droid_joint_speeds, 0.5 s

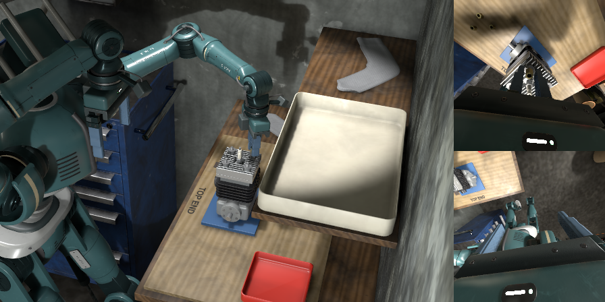R joints 164 32 -117 89 -31 110 -128, 311 -166 527, 0 0 -100, 0 -100 0, 110. L joints 113 49 -110 89 -75 88 -111, 504 286 221, 0 -1 -100, 53 -85 1, 22. Torso joints 421. Base. Camera 799 -1071 1240, -21 77 -60, 96 29 3

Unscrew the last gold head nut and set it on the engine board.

[0.00, 0.00, 0.00, 0.00, 0.00, 0.00, 0.00, 0.00, -0.09, 0.02, 0.13, 0.01, -0.08, 0.06, -1.51, 1.00, 0.001, 0.000, 0.000, 0.000]
